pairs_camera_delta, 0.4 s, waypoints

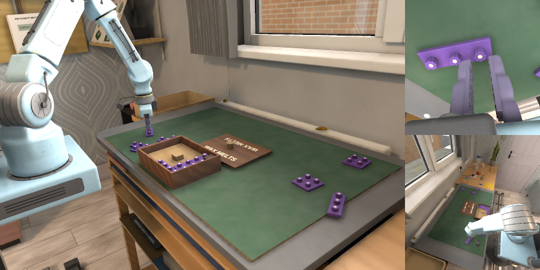R -203 -36 1194, 8 93 36, 18 34 -92, 16. Base. Camera 431, -8 -93 -37

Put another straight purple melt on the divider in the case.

position x=+2 y=+17 z=+5 rotation rx=+0.6 ry=+0.0 rz=-0.2 | base forward=+0 left=+0 turn_left=+0.0
